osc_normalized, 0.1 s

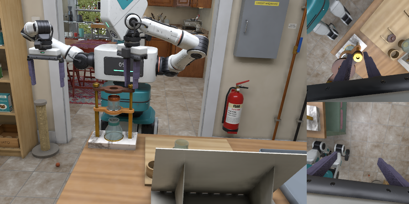R 279 -341 232, 0 0 -100, 0 -100 0, 128. L 385 75 286, -1 0 -100, 58 81 0, 36. Base. Camera 1418 216 608, -93 -4 -36, -6 100 5

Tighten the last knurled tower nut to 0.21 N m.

[0.000, 0.000, 0.000, 0.000, 0.000, 0.000, -1.00, 0.000, 0.000, 0.000, 0.001, 0.000, 0.327, 0.43, 0.000, 0.000, 0.000]
